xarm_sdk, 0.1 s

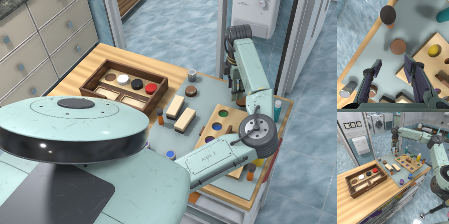R 785 -63 69, 0 0 -100, -76 -65 -1, 57. Base. Camera -87 -342 997, 55 36 -75, 48 -88 -8
arm.set_servo_cartesian([785.0, -63.2, 69.2, -179.7, 0.1, -49.7])
arm.set_gripper_position(401)
base.move(0.0, 0.0, 0.0)

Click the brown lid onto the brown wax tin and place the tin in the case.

arm.set_servo_cartesian([792.9, -93.5, 59.2, -179.7, 0.1, -49.2])
base.move(-0.1, -0.1, 0.0)
